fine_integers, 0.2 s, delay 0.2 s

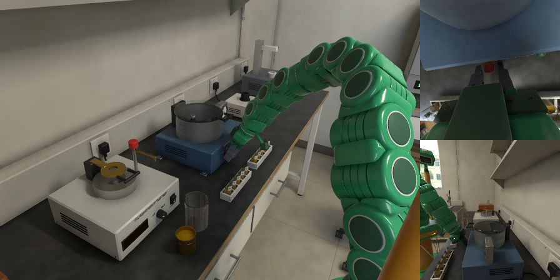R 719 96 39, 20 40 -90, 71 -69 -14, 34. Camera -209 438 653, 84 -24 -49, -26 -97 2
71870,9609,3857,-25965,-10431,-4977,3353

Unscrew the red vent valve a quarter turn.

71749,9574,3927,-26936,-11283,-6043,1353
